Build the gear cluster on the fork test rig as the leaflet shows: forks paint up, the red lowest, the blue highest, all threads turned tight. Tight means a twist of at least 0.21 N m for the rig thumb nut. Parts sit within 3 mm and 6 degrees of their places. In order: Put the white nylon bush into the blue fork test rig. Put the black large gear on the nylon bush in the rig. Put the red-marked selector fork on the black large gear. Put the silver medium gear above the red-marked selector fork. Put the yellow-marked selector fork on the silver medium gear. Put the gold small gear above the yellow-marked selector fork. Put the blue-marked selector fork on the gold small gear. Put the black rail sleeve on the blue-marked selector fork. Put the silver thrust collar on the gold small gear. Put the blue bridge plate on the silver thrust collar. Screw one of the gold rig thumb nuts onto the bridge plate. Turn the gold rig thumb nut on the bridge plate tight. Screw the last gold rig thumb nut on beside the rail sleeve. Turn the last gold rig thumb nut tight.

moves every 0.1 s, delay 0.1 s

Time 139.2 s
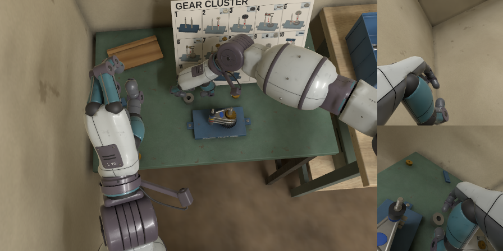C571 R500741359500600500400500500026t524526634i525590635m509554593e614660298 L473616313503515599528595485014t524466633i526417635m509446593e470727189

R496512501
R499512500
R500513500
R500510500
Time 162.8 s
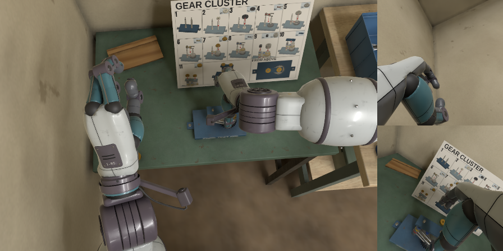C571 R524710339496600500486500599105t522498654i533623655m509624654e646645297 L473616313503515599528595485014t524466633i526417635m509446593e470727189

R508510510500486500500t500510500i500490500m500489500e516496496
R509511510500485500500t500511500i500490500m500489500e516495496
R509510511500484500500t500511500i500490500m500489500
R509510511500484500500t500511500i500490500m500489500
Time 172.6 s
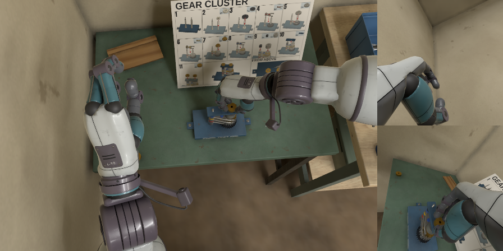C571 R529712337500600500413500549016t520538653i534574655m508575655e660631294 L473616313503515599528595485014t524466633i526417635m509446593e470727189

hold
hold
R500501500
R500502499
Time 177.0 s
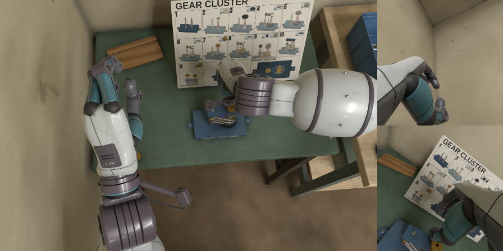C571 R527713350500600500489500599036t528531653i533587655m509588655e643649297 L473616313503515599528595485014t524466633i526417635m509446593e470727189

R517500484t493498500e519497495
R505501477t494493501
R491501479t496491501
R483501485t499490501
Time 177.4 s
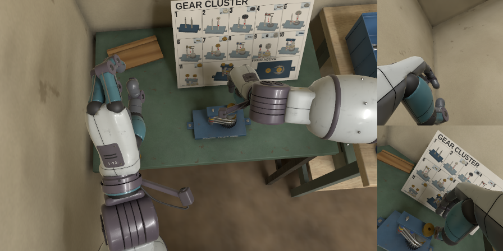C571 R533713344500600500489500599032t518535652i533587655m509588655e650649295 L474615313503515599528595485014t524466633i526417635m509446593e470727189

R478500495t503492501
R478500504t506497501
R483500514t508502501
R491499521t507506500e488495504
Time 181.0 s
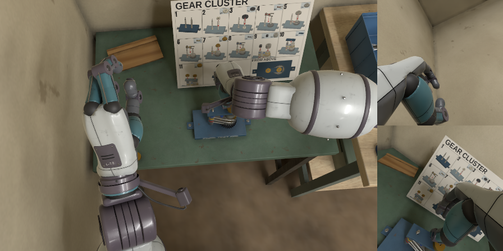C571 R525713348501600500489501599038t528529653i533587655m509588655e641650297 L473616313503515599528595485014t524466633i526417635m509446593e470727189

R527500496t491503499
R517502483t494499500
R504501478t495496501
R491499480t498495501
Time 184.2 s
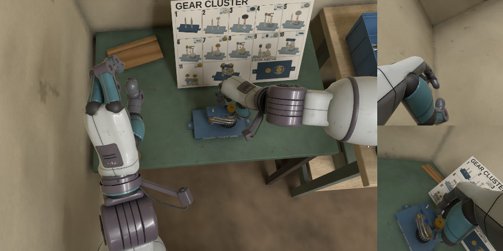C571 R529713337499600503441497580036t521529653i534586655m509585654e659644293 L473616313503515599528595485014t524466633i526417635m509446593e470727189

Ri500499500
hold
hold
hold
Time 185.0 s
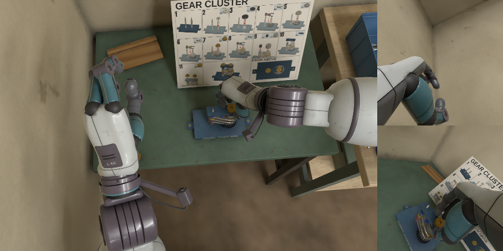C571 R529713337498600503441497580026t521534653i534581655m509582654e659645292 L473616313503515599528595485014t524466633i526417635m509446593e470727189

Rt500504500i500495500m500496500
Rt500504500i500494500m500496500
Rt500499500i500494500m500501500
Rt500505499i500498499m500498499
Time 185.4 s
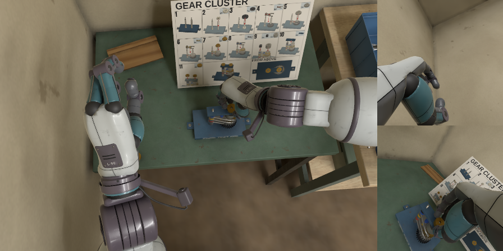C571 R529713337498600503441496580020t521537654i534576655m509579655e659645292 L473616313503515599528595485014t524466633i526417635m509446593e470727189

Rt501513497i499495498m499494498
Rt501515496
R501501501500507500500t502516496i499493498m499493498
R501501502500519500500t502516495m500493497
R500501502500528500500t501515495i498492497
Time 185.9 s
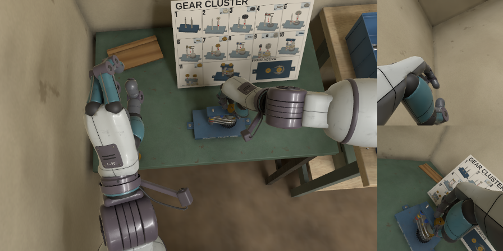C571 R529714337498600503446497584017t522539653i534575655m508578654e659645292 L473615313503515599528595485014t524466633i526417635m509446593e470727189

R500501502500531500500t502517495i498491497m500493497e476510506
R500500502500532499500t504519494i498491497m500491497
R501500502501532499500t506522493i498490496m500490496
R501500502501532498500
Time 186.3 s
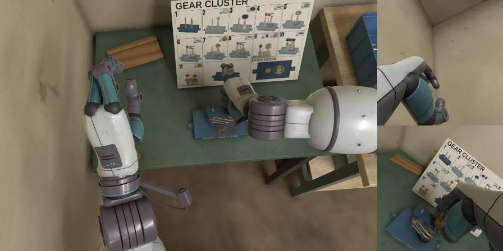C571 R529714337499600502488497599015t518539653i535573654m509577654e650650294 L473615313503515599528595485014t524466633i526417635m509446593e470727189

R501500502501532498500i497491497e465510506
R501500502500525498500t508522493m499490496
R502500501500513499500
hold
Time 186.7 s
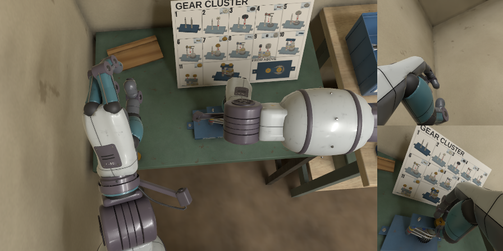C571 R529714337500600503525497597015t516539652i534573654m509577654e638655296 L473616313503515599528595485014t524466633i526417635m509446593e470727189

hold
Rt511522493
R503500501500508499500
R503500501500520499500
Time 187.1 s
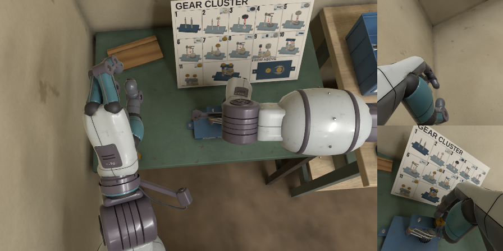C571 R529714337500600503527497596015t517539652i534573654m509577654e637655296 L473616313503515599528595485014t524466633i526417635m509446593e470727189

R502501501500528499500t512522493e470508503
R502501501500532499500e467494507
R503500501500526499500e473486508
R503500500500514499500
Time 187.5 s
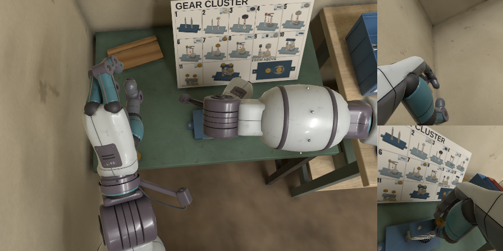C571 R529714337501600503561497580015t517539652i534573654m509578654e627656298 L473616313503515599528595485014t524466633i526417635m509446593e470727189

Rt514523492
hold
Rt516523492m499488495
R504500500t508512498i498495499m499494498
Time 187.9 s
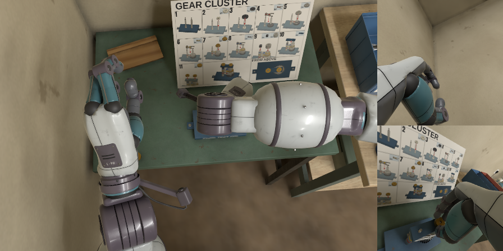C571 R529714337502600503565497576015t516539652i534573654m509578654e623654299 L473616313503515599528595485014t524466633i526417635m509446593e470727189

R504499500t499500500i499500500m500499500e500493503
Rt500499500i500501500m500501500e499491503
hold
R501500500500491500500t501501499i500500499m500502500e508487502
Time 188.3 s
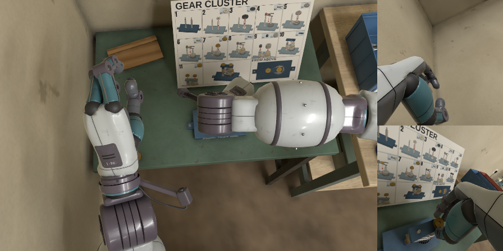C571 R530713337502600503566497575020t515536653i534575655m509578654e624652300 L473616313503515599528595485014t524466633i526417635m509446593e470727189

R500501500500472500500t501501499m500502500e526478503
R501500500500458500500t501497500i500505500m500505500
R502501499499453501500t503496500i500509500m500505500
R502500500499453501500t505495501i499509500m500503500
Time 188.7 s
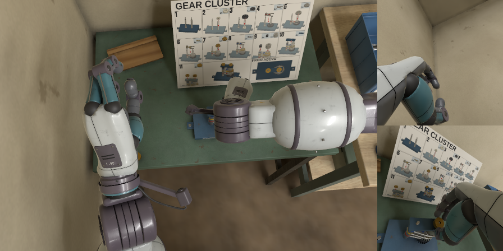C571 R529714337502600504530496595025t516534652i535578654m509582654e632645300 L473616313503515599528595485014t524466633i526417635m509446593e470727189

R501499500499452501500t504498501i499504500
R500500500499452502500
R499499500499452503500t501501500e542484488
R500499500500462503500
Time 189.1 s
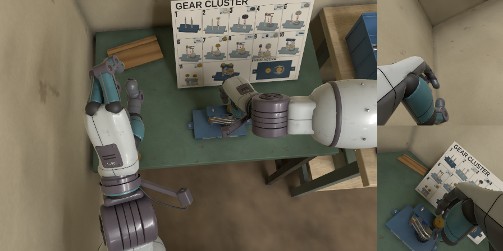C571 R530714337501600503463498593032t521531653i534584654m509584654e651640296 L473616313503515599528595485014t524466633i526417635m509446593e470727189

R500498501500480503500
R500500500
hold
hold
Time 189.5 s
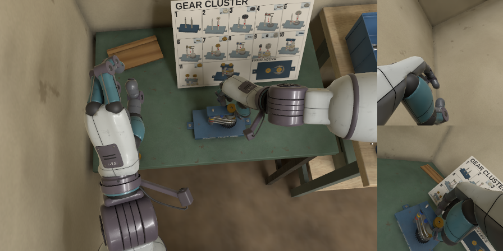C571 R530714337498600503441497580032t521532653i534584654m509584654e658637294 L473616313503515599528595485014t524466633i526417635m509446593e470727189

hold
Rt500501500m500499500
Rt500505500i500496500m500495500
hold
Rt500504500i500496500m500495500
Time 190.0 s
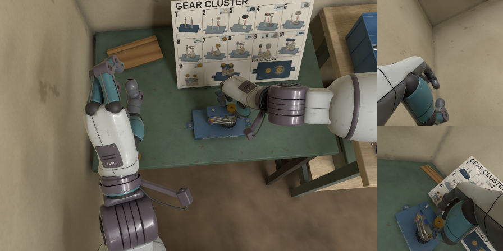C571 R529714337497600503441496580029t521533653i534583654m509583654e659637294 L473616313503515599528595485014t524466633i526417635m509446593e470727189

Rt500499500i500496500m500495500
Ri500496500m500495500
Ri500496500m500495500
Ri500496500m500501500
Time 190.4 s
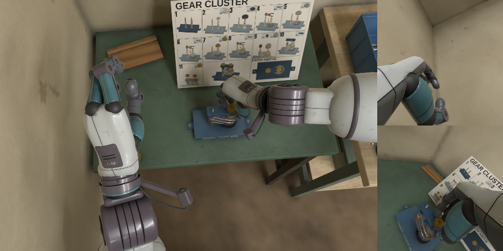C571 R529713337497600503441496580022t521534653i534577654m509576655e659637294 L473616313503515599528595485014t524466633i526417635m509446593e470727189

Ri500496500m500501500
Rt501506499i500499500m500497499
Rt501514497i499495498m500492497
hold
R500500499500502500500t501514496i499494497m499493497
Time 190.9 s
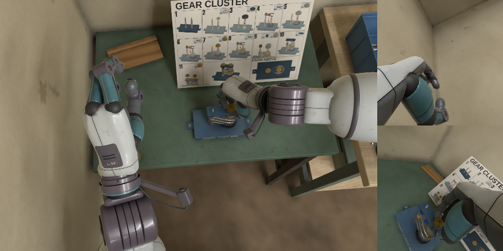C571 R529714337497600503441496580018t521536653i534575654m509574654e659637294 L473616313503515599528595485014t524466633i526417635m509446593e470727189

R500500499500513499500t501516496i498492498m499492497
R499500498500524499500t501517495i498492497m499491496
R499499498500530499500t502517495i498490497e478510507
R500500499501531499500t505520494i498490496m500489495
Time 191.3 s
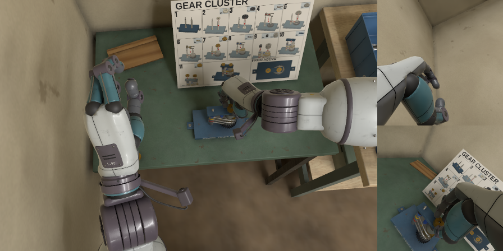C571 R529714337498600503460497592016t518538652i534575654m508574654e656639295 L473616313503515599528595485014t524466633i526417635m509446593e470727189

R500500500501532499500t507522493i498489496m500487494e471509508
R501499500500530499500t510523493m499485494
R502499499500520499500
Rt513523493i497489496
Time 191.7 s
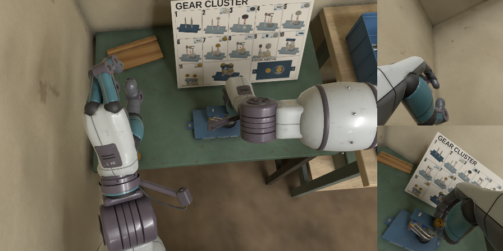C571 R529713337499600503501497600015t514539652i534574654m509575655e646643298 L473616313503515599528595485014t524466633i526417635m509446593e470727189

hold
R498500499t512523493i497487496m500491496
R498500499500503499500
R498500499500513500500
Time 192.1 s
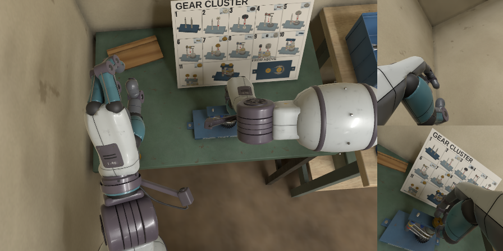C571 R530713337500600503504497600013t517539652i534576654m508570653e644644298 L474615313503515599528595485014t524466633i526417635m509446593e470727189

R497500499500524500500t512522493i497485495e473508504
R497501499500530499500
R497501499500532499500t514522493
R497501499500533499500t517522493e464511503
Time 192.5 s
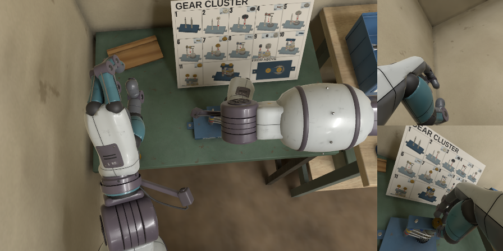C571 R530713337501600503537497593012t513541651i535575654m509571654e636647299 L474615313503515599528595485014t524466633i526417635m509446593e470727189

R498501499500531499500e465497506
R496501500500520499500t510521493i497488496m499492496
Ri497487495m500498499
Rt505514496i498487496m500495498
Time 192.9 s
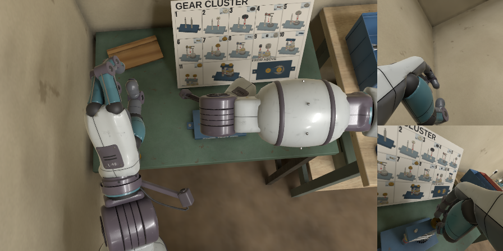C571 R530712336502600503566496575001t518549649i534575654m508566652e624648301 L474615313503515599528595485014t524466633i526417635m509446593e470727189

hold
Rt505513496i498487496m500494498e498497501
Rt504506498i498492497m500500499
R497504502t503493501i499502499m501510501e498492502
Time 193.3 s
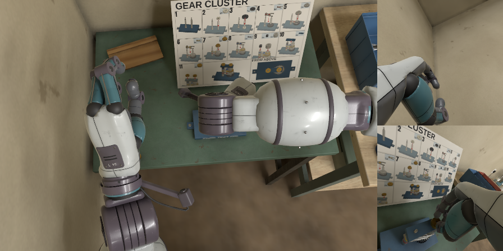C571 R530712336503600502566496575000t519549650i534574655m508565652e623647301 L474615313503515599528595485014t524466633i526417635m509446593e470727189

Rt503484503i500509500m501515502e498494502
R497503502500497501500t503482504i500509500m501518503e501492502
R498505500500481501500t505481505m500510502e516484502
R499506500500464500500t506480504i500502500e533479500
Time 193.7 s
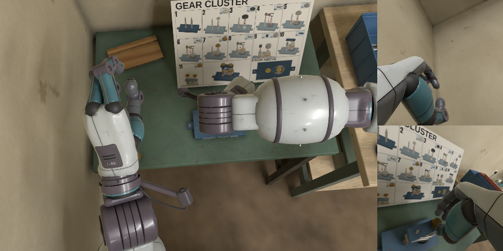C571 R529712337502600502563497577021t519541651i534583654m509582654e623644302 L473616313503515599528595485014t524466633i526417635m509446593e470727189

R501503500500454500500e546485496
R502499500499451501500t499501500
R502501499499450502500t498505499
R501499500499450502500e551486487
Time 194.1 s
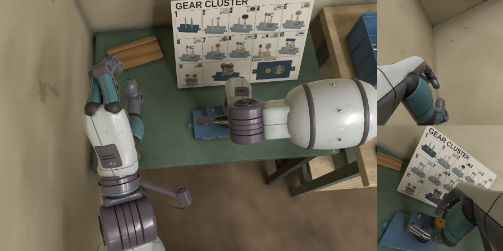C571 R529714337502600503504497600035t523528654i534584654m509584655e638637301 L473616313503515599528595485014t524466633i526417635m509446593e470727189

R500500500499450502500t499503500
R500500500499450502500e537481489
R501501500499456503500
R501499501499463503500e516480496
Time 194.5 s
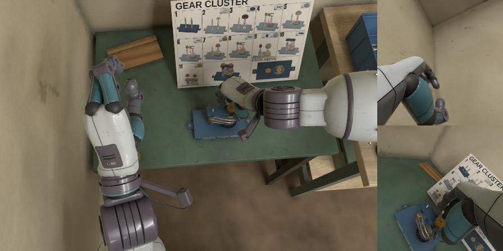C571 R529714337500600503438498578031t521532653i534584654m509584655e655631296 L473616313503515599528595485014t524466633i526417635m509446593e470726189

R501500501499468502500
R500499502499478502500
hold
hold
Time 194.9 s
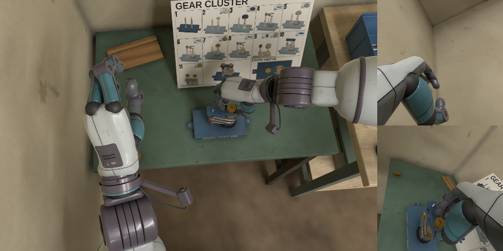C571 R529714337498600502413497549031t521532654i534584654m509584655e659624295 L473616313503515599528595485014t524466633i526417635m509446593e470727189

hold
R500500500500500500500
Rt500502500m500498500
Rt500505500i500497501m500495500
Rt500506500i500496501m500494500
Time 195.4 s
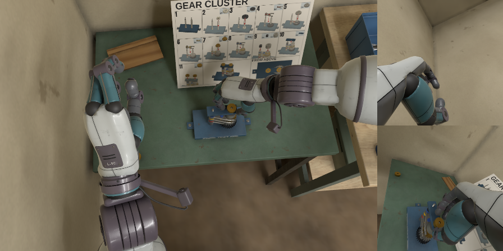C571 R529714337497600502413497549030t521532654i534584654m509584655e659624295 L473615313503515599528595485014t524466633i526417635m509446593e470727189

Rt500506500i500495500m500494500
Rt500500499i500493499m500494499
R500500500i500493499m500494499
Rm500499499
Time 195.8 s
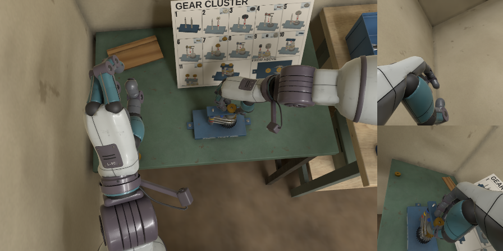C571 R529713337497600502413497549021t521536654i534578655m509577655e659624295 L474615313503515599528595485014t524466633i526417635m509446593e470727189

Rt501509498i499498499m500497498
Rt502519496i498496498m500494497
Rt502522495i498494498m499492497
R500500500500501500500t502519495i499493498
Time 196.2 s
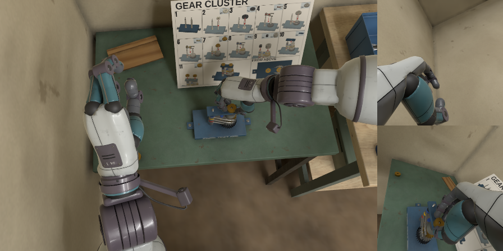C571 R529714337497600501413497549019t521537653i534576654m509576654e659624295 L473616313503515599528595485014t524466633i526417635m509446593e470727189

R500500500500510500500t503520494i499491497m499490496
R500501500500522500500t503522493i499490496m500489495
R500501501501530500500t504523493i498489497m500488495
R500500501501532500500i498490497e491515503
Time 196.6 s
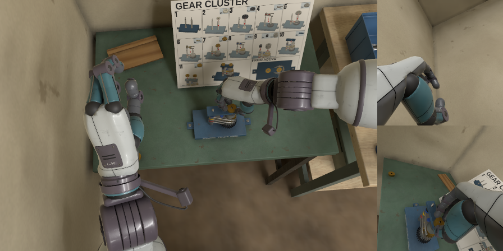C571 R529714337497600501421497561017t519538653i534575654m509576655e660626295 L473616313503515599528595485014t524466633i526417635m509446593e470727189

R500500501501532499500t507523493
R500501501501532499500
R499501500501532499500
R500501500500531499500e474509507
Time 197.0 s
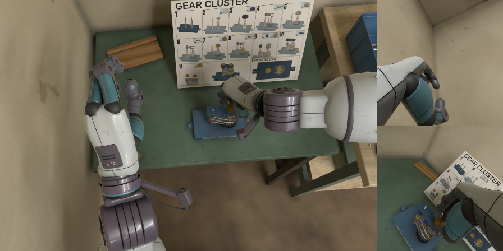C571 R529713337498600503456496590015t517539653i534574654m509576654e655633297 L473615313503515599528595485014t524466633i526417635m509446593e470727189

R500501500500521499500t510522493
R501502501
R502503501500503499500t512521493m499487494
R502503501
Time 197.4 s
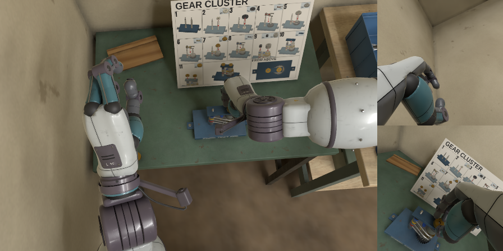C571 R529713337499600503484496599014t516540652i534573654m509576655e648635298 L473616313503515599528595485014t524466633i526417635m509446593e470727189

Rt512519495i498494498
R500506500500500499500t506508498i499498499m499493497
Rt501500500i500501500m500498499
R500506500t497495501i501502501m500501501
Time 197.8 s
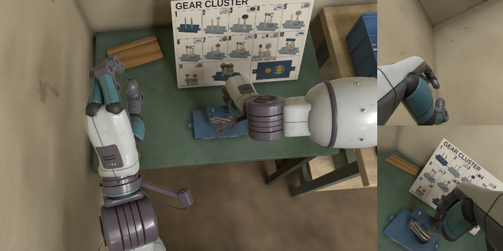C571 R530712337499600504486496599004t522547651i533570652m509573654e648635298 L474616313503515599528595485014t524466633i526417635m509446593e470727189

Ri501503501m500502500
R500506500500498499500t497494501m500503500
R500507500500486499500i501504501
R501507500499470500500t498492501i500505500m500503500e524492493
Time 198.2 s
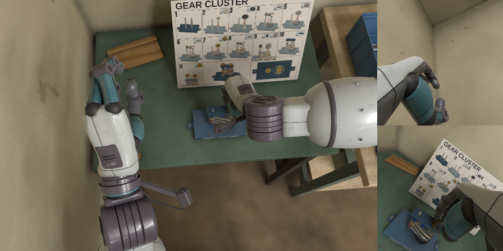C571 R529712337499600504485496599006t521546650i534571653m509575654e647635299 L473616313503515599528595485014t524466633i526417635m509446593e470727189

R503507500499460500500t499486502i500508500m500507500e530487491
R503507500499457501500t500482503i500508501e527485492
R503507500499459501500t499480504i500506502m500505501e519484494
R502506500499462501500t499481503i500504501e510480498
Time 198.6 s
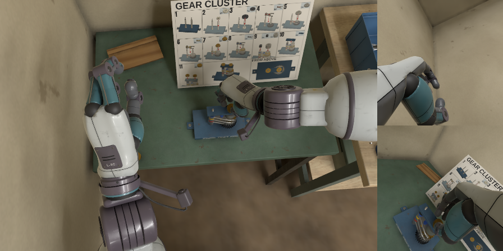C571 R529712337499600503440497580019t522540650i534580653m509582654e656629296 L473616313503515599528595485014t524466633i526417635m509446593e470727189

R499499501500470502500t500498501e501473501
R499499501500484502500t501505500
Rt501508500
hold
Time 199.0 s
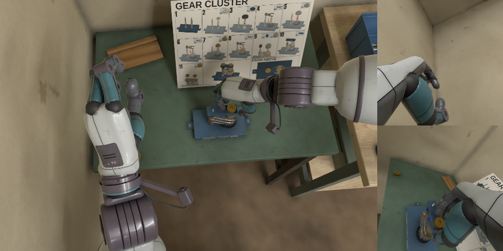C571 R529714337498600502413497550035t521527654i534583654m509584655e658621296 L473616313503515599528595485014t524466633i526417635m509446593e470727189

hold
Rt500503500i500498500m500496500
Rt500505500i500496501m500494500
Rt500505500m500494500
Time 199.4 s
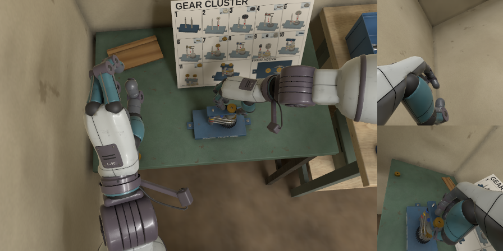C571 R529713337497600502413496549030t522533653i534583654m509583655e659621296 L474615313503515599528595485014t524466633i526417635m509446593e470727189

Rt500505500i500495500m500494500
Rt500500499i500493500m500494500
Ri500493499m500497499
Rt500505499i499498499
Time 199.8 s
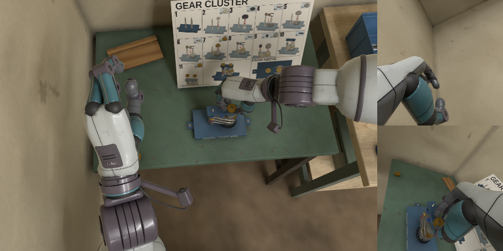C571 R529713337497600502413496549021t521536654i534577655m509576655e659621296 L473615313503515599528595485014t524466633i526417635m509446593e470727189

Rt501515497i499495498m499494497
Rt502523494i498492497m499491496
Rt502519495i499493498m499492497
R500501500500506500500t502519494i498492497m500491496
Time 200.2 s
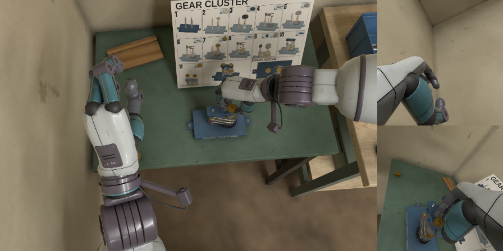C571 R529714337497600502413496549017t521537653i534576655m509575654e659621296 L473615313503515599528595485014t524466633i526417635m509446593e470727189

R500502499499517500500t503520494i498490497m500490496
R500502499499527500500i498491497
R500502500500531500500e494518501
R500502500501532499500t507523494i498490497m499487495
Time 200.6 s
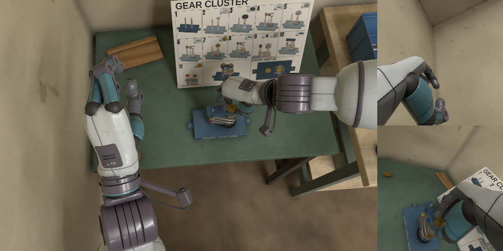C571 R529714337497600501425497566017t518538653i534575654m510576655e659625296 L473615313503515599528595485014t524466633i526417635m509446593e470727189

R500502500501532499500t509524493m498485494
R500502500500532499500e479512507
R500502500500532499500t511523493i498490496m499487494
R500501500501527499500
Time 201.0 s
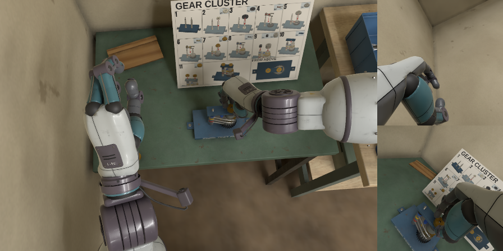C571 R529714337497600502461497592015t517539653i534574654m509575655e653631297 L473616313503515599528595485014t524466633i526417635m509446593e470727189

R501501500501515499500
hold
Rt512523493m499485494
hold
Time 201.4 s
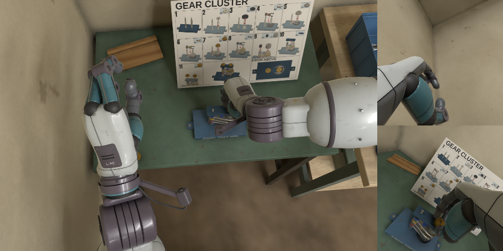C571 R529714337498600503484497599015t516539653i535573654m509577655e648634299 L473616313503515599528595485014t524466633i526417635m509446593e470727189

R502501501500507499500t513523493m499485493
R502501501499519499500e482503504
R502501501500523499500
R502501500500515499500t515523492m498484493
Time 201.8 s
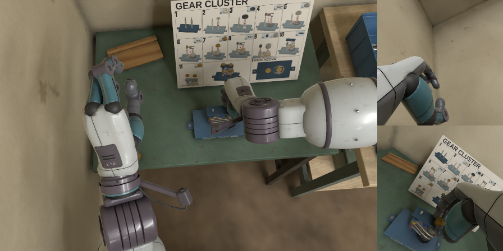C571 R529714337499600503494497600015t516539653i535573654m510577655e644634300 L473616313503515599528595485014t524466633i526417635m509446593e470727189

R502501500
R501501500
Ri497487496m500492497
R497501501500506500500i496485495m500496498
